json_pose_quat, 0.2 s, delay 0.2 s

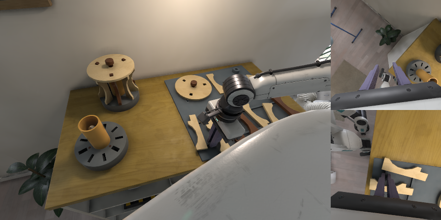R 270 -332 21, 0 0 -100, 97 -26 0, 8. L 500 299 249, 0 0 -100, 50 -87 0, 50. Base. Head -32 50. Camera 135 -41 528, 54 -34 -77, -53 -85 0
{"right": {"position": [0.270, -0.332, 0.021], "rotation": [0.000, -0.794, -0.607, 0.000], "gripper": 0.008}, "left": {"position": [0.500, 0.299, 0.249], "rotation": [0.001, -0.966, -0.259, 0.001], "gripper": 0.050}, "base": [0.000, 0.000, 0.000], "head": [-0.562, 0.874]}

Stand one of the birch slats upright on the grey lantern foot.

{"right": {"position": [0.289, -0.292, 0.021], "rotation": [0.000, -0.809, -0.588, 0.001], "gripper": 0.000}, "left": {"position": [0.501, 0.299, 0.249]}}
